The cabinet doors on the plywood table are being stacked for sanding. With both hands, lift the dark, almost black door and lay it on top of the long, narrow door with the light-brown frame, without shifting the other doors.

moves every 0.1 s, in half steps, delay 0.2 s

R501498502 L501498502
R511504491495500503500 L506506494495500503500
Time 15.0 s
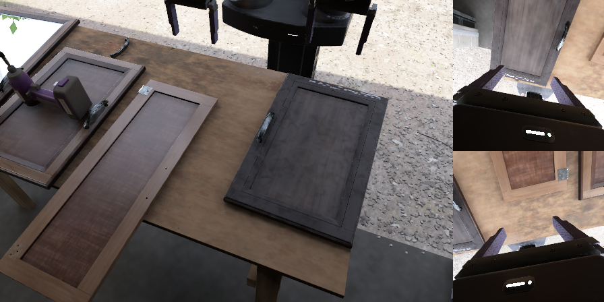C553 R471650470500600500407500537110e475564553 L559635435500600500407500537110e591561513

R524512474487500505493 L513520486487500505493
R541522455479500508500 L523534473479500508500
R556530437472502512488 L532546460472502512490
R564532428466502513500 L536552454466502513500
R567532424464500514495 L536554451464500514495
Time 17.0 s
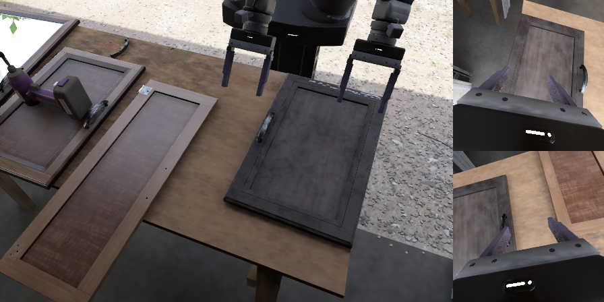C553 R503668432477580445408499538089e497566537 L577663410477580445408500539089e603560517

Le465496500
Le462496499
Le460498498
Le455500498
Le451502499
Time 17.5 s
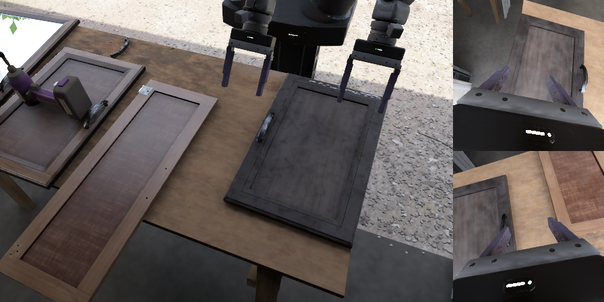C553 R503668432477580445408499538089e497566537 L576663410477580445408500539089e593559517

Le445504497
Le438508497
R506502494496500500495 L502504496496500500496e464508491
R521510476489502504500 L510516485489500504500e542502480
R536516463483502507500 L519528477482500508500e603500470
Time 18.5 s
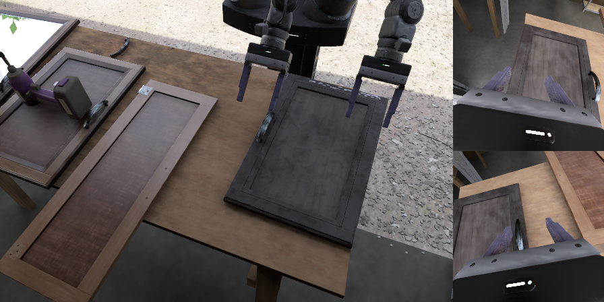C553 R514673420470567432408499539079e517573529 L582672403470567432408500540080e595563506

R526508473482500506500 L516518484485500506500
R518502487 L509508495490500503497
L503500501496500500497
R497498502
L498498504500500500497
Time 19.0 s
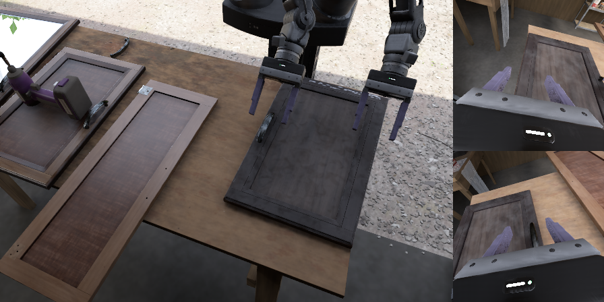C553 R520675414468558425408500540079e528579526 L586676399468557425408500540080e588568496

hold
R499498503
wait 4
R498498504 L498496504
hold
R498496504
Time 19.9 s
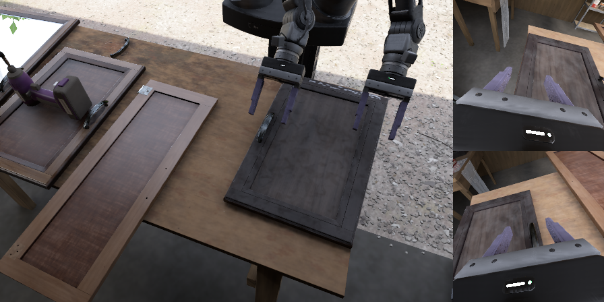C553 R520675414468558425408500539079e528579526 L585676399468557425408500540077e589568496

hold
hold
R497516499 L497514499
R495534496 L495532496
R495546491 L495544491
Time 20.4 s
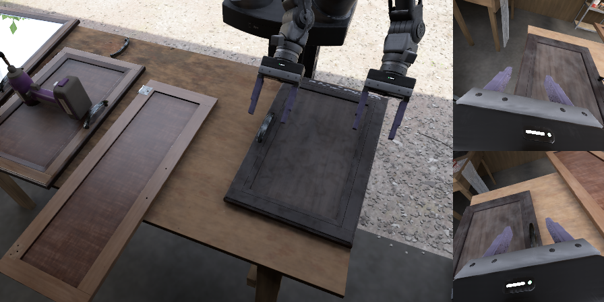C553 R519676414468558425408500539079e528580526 L585677399467557425408500540077e587569495

R495546491 L494546490
R496542493 L495542491
R494534494 L497534495500498500500
R495524496 L496522498
R497516499 L497514499
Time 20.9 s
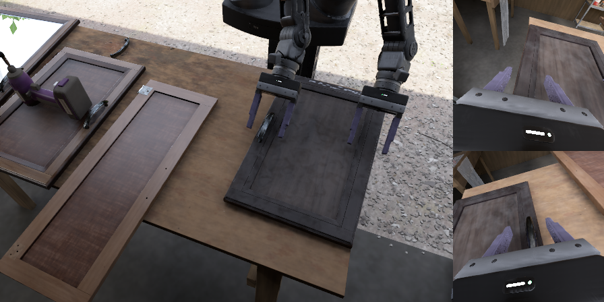C553 R518689411468558425408500540079e531588520 L584689396468558425408500539077e580578484

L498506501
R498502501
hold
R498502504501500502460 L499502503500500500460
R498502504501500502460 L499502503500500500460
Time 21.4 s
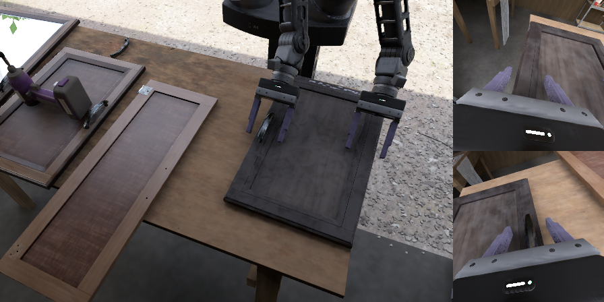C553 R518690410468557425408501539079e532589518 L584691395468557425408500539077e579579482

R499502503501500502460 L501502502501500497460
R499502503500500500460
R498502504502500499460 L499502503501500497460
R498502504503500501460 L499502503501500497460
R498502504501500502460 L496502505501502497460
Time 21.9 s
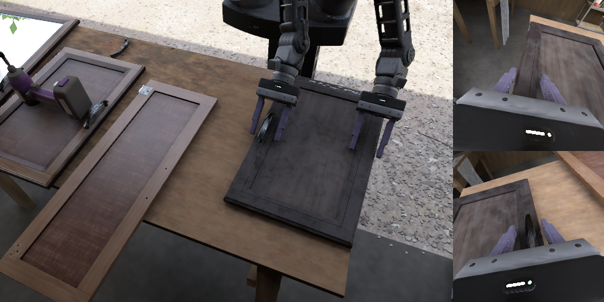C553 R518690410468557424408501539051e532589518 L584691395468557424408500539050e579580482

R498502504501500502490 L496502505501502497490
R498502504501500502490 L496502505501502497490
R498504504501500502490 L496502505501502497490
hold
hold
hold
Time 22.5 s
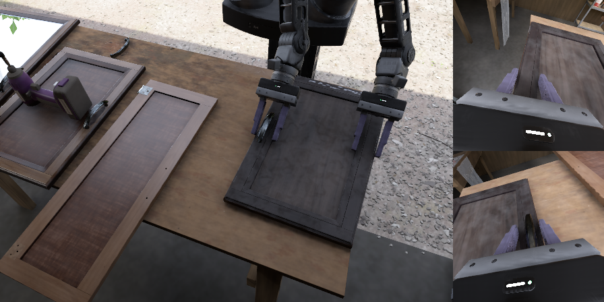C553 R518690410468557424408501540049e532589518 L584691395468557424408500539050e579580482

hold
hold
hold
R498490504e501496506 L496486505
R498474504e498486513 L496468505
R498452504501500502500e491476517 L497448502
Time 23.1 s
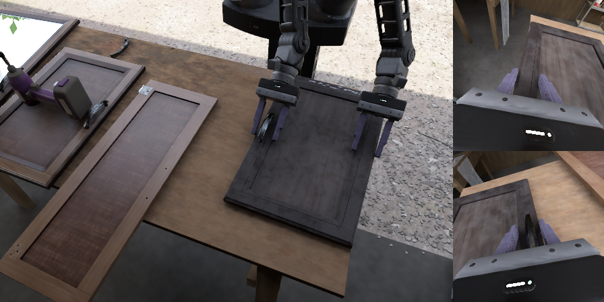C553 R518690410468557424408501539050e532589519 L584691395468558425408500539050e580579483

R499442503 L498440504
R499450503 L499446505497500502500
R498462501 L498458504
R498478501 L497476502
L498488501
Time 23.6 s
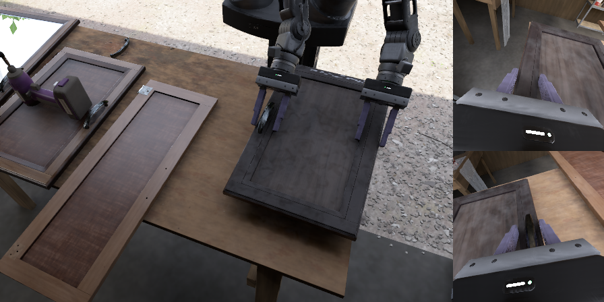C553 R518679410469558425408501539050e528582523 L584679396469558425408501539050e585571493

hold
hold
R482496501 L480494502
R462496499 L460494498
R439496494 L436494493
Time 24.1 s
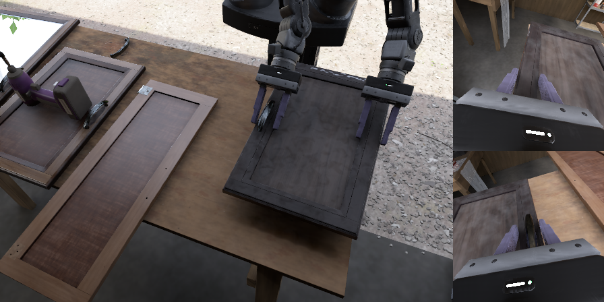C553 R517678410469558425408501539050e528582523 L583678395468558425408500539050e585570493

R423496491 L421494491
R408496489 L405492488
R398496488 L398492488
R393494488 L393492488
R393496488e442504480 L393494488
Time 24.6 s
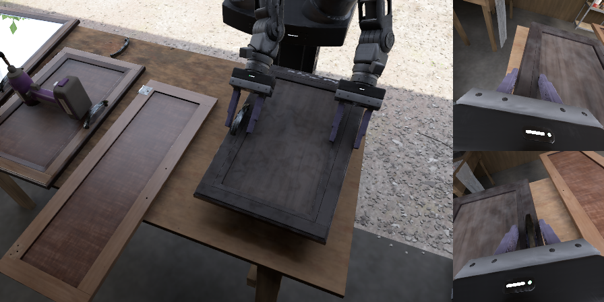C553 R495678406469558424408501538050e517581520 L561678391469558425408500538050e572572495

R395494487e443506482 L393494488e429524509
R395494487e440510484 L393494488e426528513
R396494489 L393492488e428534516
R396496489e425516490 L393492488
R396494489e419520492 L395492487e441538514
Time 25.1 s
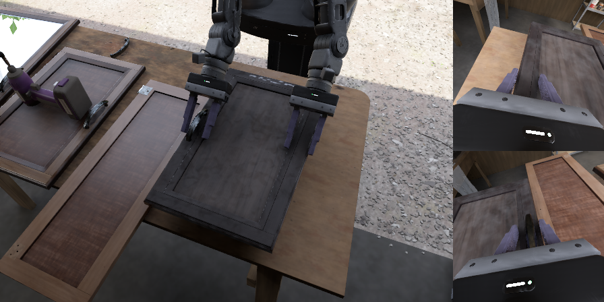C553 R466678401469558424408501538049e496582516 L532677387469558425408500538050e553579499

R395494487e433524493 L395494487e442542511
R397494486e442528492 L396494489e451542508
R399494485 L398492488e461540500
R399494485499502503500 L397492486
R400494487 L397494486498502501500
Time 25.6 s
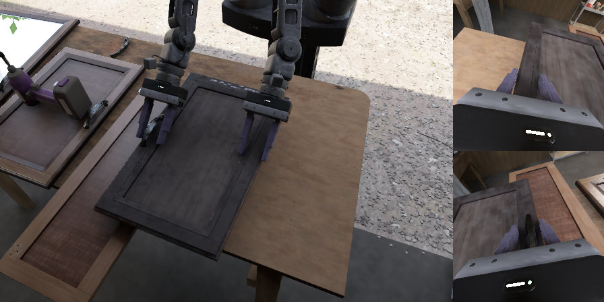C553 R437677397470558425407501538049e475588515 L503677382469558425407500538050e539589502

R400494487 L398494488
R401494486 L400492487
R407494487 L404492486
R414494488 L413494486
R427502489 L426500488
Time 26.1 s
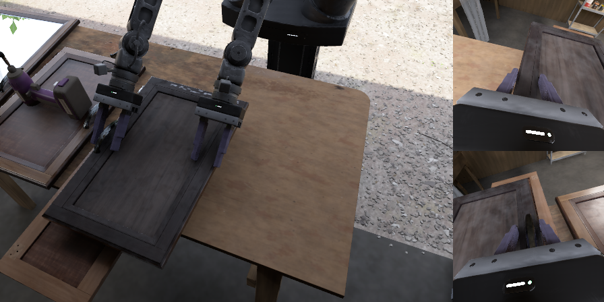C553 R409677393470558425407501538049e464600513 L475677378470558424407501537050e537599494

R439512491 L438510490
R462526494 L461522493
R483532498 L482530497
R497528502 L496526500498502501500
R502518503 L501514502
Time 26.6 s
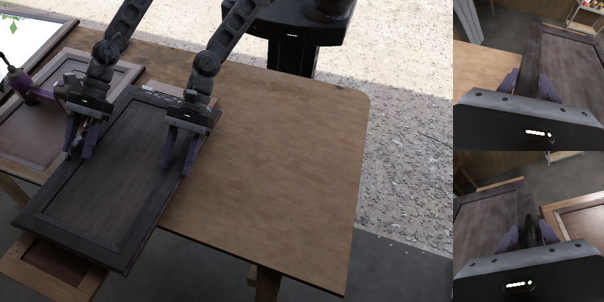C553 R394683390470558424407501538049e459615509 L460683376469558424407500538050e535614487

R504508502 L504504502
L503498505
hold
hold
R502502503501500502516 L502502503500500500516
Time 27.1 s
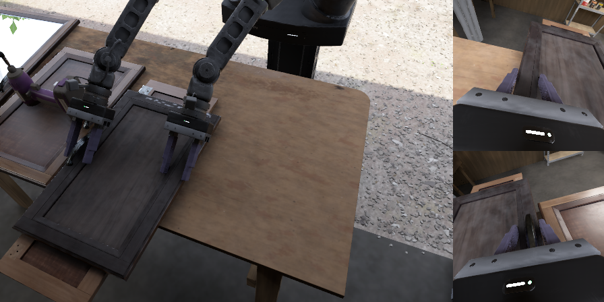C553 R394686390469557424408501538049e458617509 L460686375469557424408500538050e534616486

hold
hold
hold
R505502504
hold
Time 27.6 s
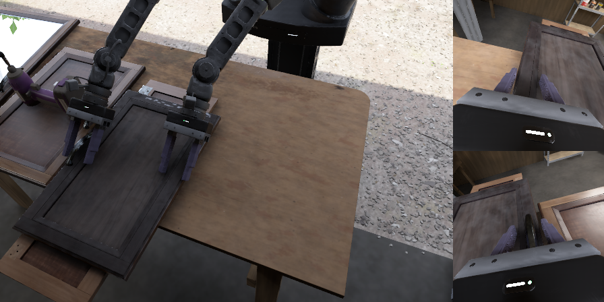C553 R394686390469557424408500538066e459618508 L459686376469557424408500538064e534617487

R503492505 L506492503
R505474509 L508474507
R508448518 L510448517
R515428533 L515426533e507430528
R521420548 L521420548e509418543
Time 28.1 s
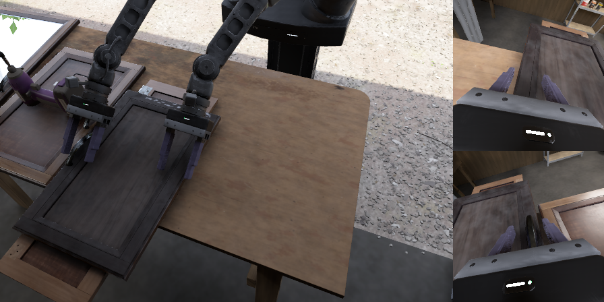C553 R394681391469557424408500538065e459611510 L460681377469557424408500538066e535611488

R526424561 L528424560e512414553
R529430569 L532430567e515418561
R531436572 L531436570e518426563
R528446565 L527446563e521440552
R521460548 L523460547e519458537
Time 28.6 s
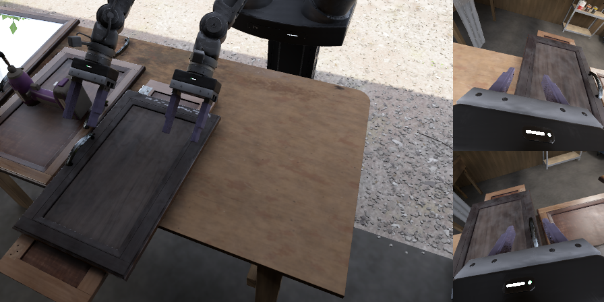C553 R401661407468557424408500538065e461586526 L467661393468557424408500539066e538588505

R513478530 L516476528502500499500e514476520
R507490512 Le506492506
hold
L503498501
hold
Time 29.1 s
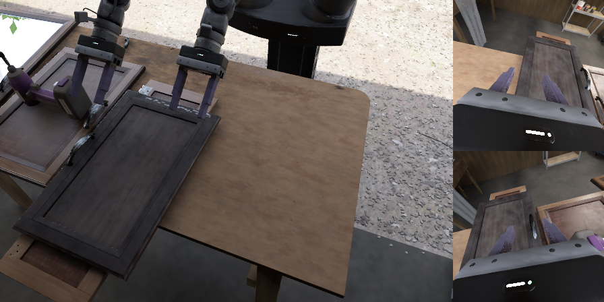C553 R404655414469557424408500538065e463579532 L470655400469558425408500539066e541581511

hold
hold
R505496501 L505498501
R507496500
hold
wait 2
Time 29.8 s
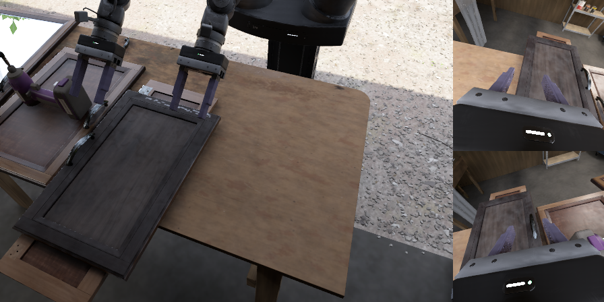C553 R404655414469558424408500538065e463579532 L470655400469558425408500539066e542581511

hold
hold
hold
hold
hold
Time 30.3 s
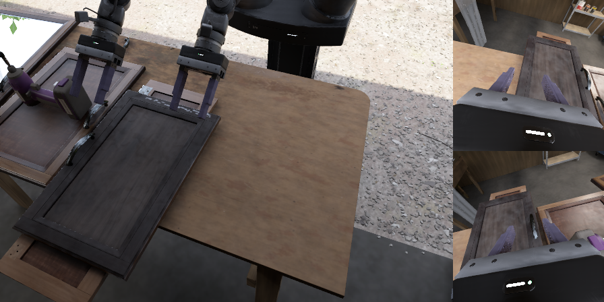C553 R404655414469558424408500538065e463579532 L470655400469558425408500539066e542581511

hold
hold
hold
hold
hold
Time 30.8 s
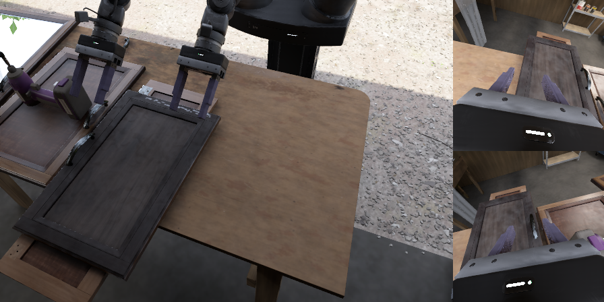C553 R404655414469558424408500538065e463579532 L470655400469558425408500539066e542581511

done
